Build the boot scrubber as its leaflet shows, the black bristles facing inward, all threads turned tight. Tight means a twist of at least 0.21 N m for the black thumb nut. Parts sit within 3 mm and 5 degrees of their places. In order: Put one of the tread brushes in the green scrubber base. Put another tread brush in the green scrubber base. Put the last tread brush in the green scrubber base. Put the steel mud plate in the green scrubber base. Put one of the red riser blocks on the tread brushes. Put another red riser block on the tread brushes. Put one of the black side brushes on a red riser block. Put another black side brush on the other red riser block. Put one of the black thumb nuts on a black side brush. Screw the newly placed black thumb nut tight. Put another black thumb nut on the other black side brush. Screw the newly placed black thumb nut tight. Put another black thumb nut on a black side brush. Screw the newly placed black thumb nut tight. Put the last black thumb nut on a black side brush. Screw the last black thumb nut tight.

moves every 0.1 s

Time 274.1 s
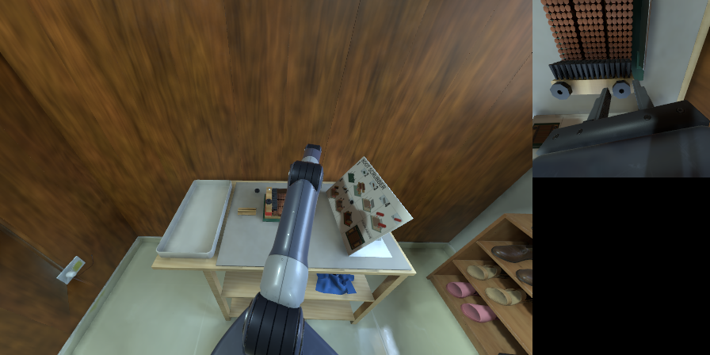C538 R558666430499600500468500595042e532583352

R500499499500445499500
R499499499500445500500
R499499499500445500500
R500499499500444500500
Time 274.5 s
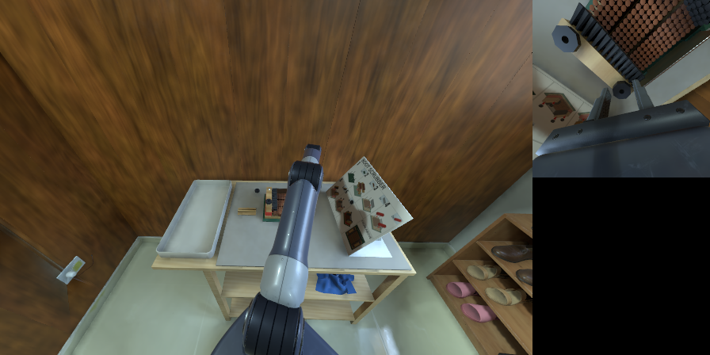C538 R558666430499600500408500540042e532583352

R500499499501445499500
R500499499501444499500
R499499499500444499500
R499499499500445499500
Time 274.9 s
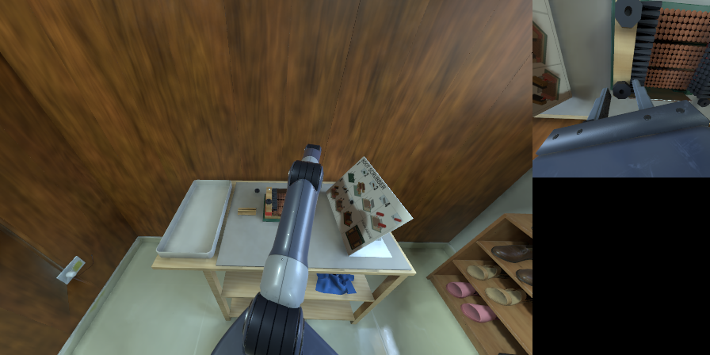C538 R558666430500600500405500469042e531583352

R499499499500444500500
R500499499500444500500
R500500499500445499500
R500499499500445499500
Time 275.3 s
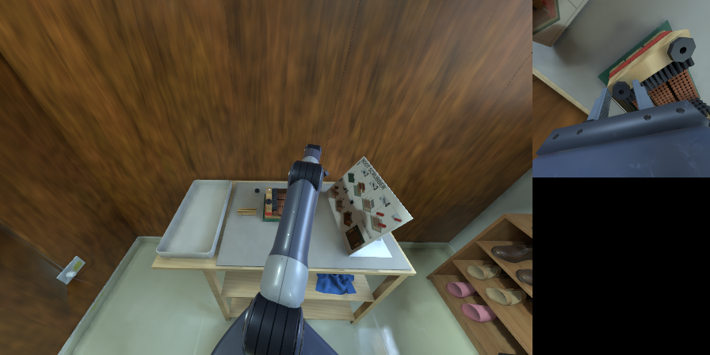C538 R558666430500600500470500405042e532583352

R499499499500445499500
R500499499500444499500
R499499499501444500500
R499499499500448500500
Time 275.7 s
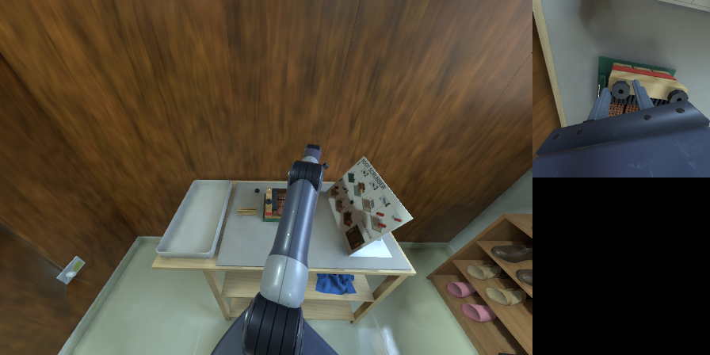C538 R558666430499600500541500409042e531583352

R500499499500457499500
R500499500500471500500
R500499499500485500500
hold
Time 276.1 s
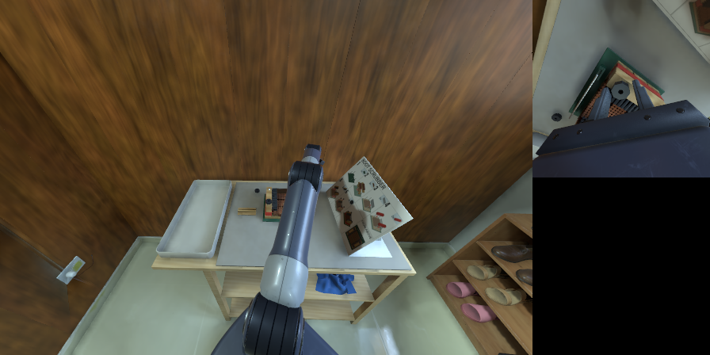C538 R558666430500600499578500437042e532584353

hold
R499499499501500500460
R499499499501500500460
R500499499500500500462
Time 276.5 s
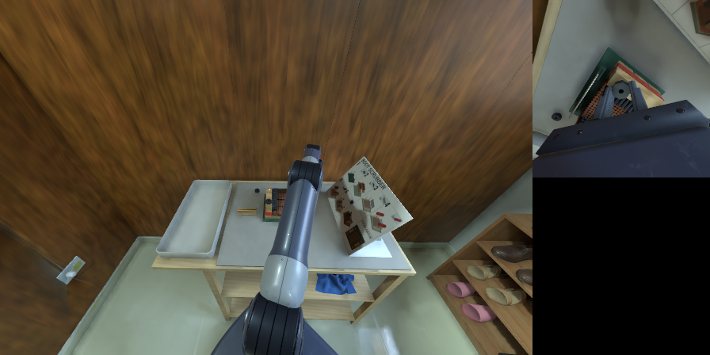C538 R558666430500600500578500437029e531583352

hold
hold
R500499499
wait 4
R500499499500524500500
R500499499500547500500
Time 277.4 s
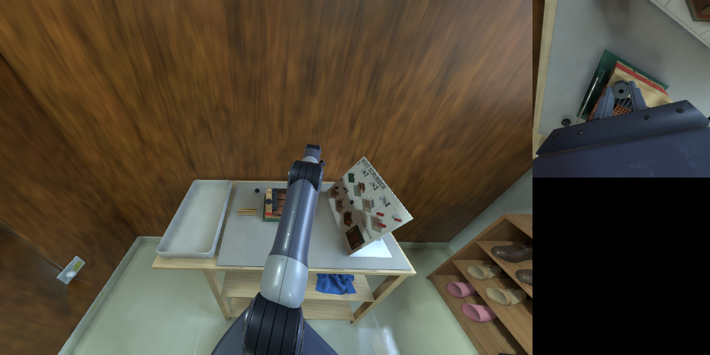C538 R558666430500600500561500421029e531583352

R500499499500555501500
R500499499500555501500
R500499499500556501500
R500499499500557501500
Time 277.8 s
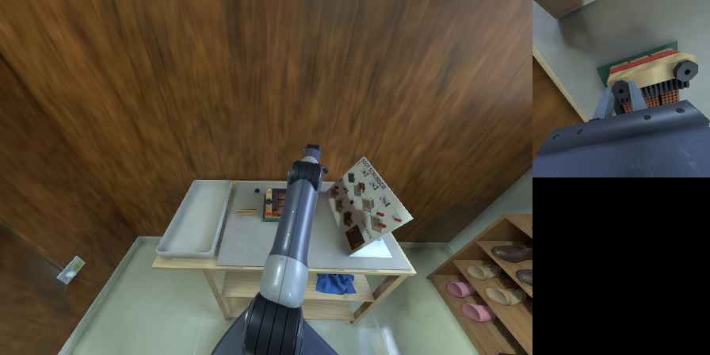C538 R558666430500600500483500402029e531583352

R500499499500556501500
R500499499501556501500
R500499498501555501500
R500499498501555501500
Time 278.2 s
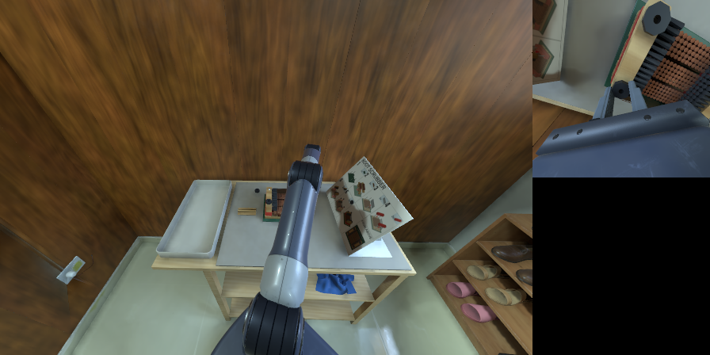C538 R558666430500600500421500438029e531583352

R500499498501556501500
R500499498500556501500
R500499498500556501500
R500499498500555501500
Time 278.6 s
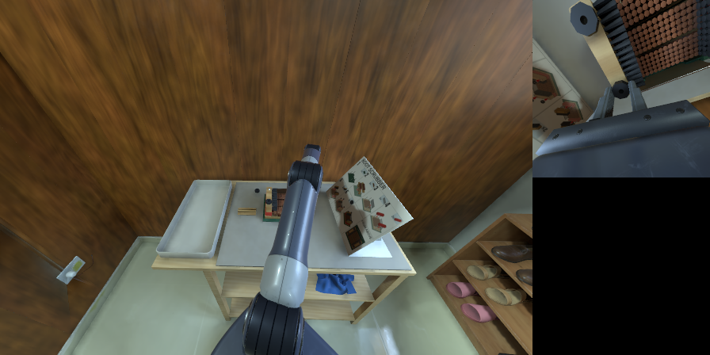C538 R558666430500600500404500528029e531583352

R500499498501556501500
R500499498501555501500
R500499498501556501500
R500499498501556502500
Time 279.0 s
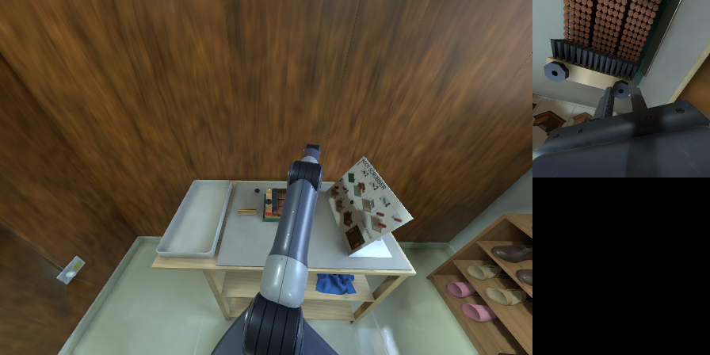C538 R558666430501600499457501590029e531583352

R500499498501555502500
R500499499501555501500
R500499499501556501500
R500499499501555501500
